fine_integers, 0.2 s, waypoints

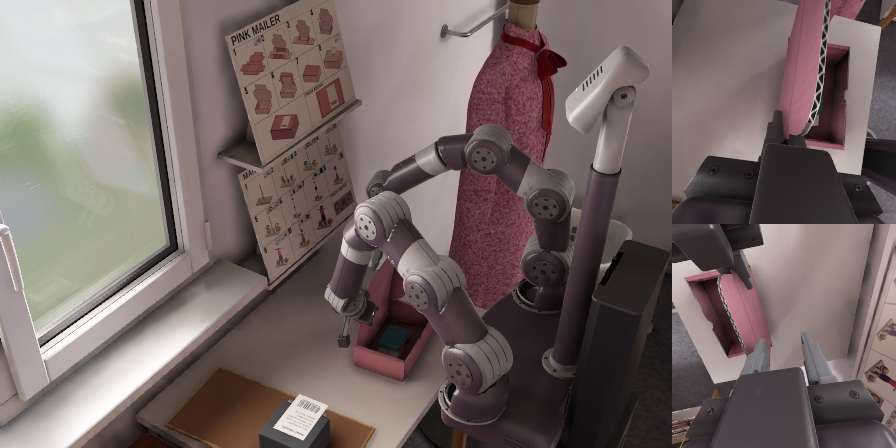R 484 -111 1003, 18 2 -98, 98 10 18, 45. L 438 -31 896, 12 -61 -78, -99 -10 -7, 7. Base. Camera -304 1244 2151, 45 -70 -55, -84 -54 0
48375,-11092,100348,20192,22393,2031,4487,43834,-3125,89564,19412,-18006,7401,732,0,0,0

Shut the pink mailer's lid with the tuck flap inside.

46661,-8236,100038,20323,22386,2055,4487,43726,-2999,89355,19445,-17994,7328,0,-13,7,3
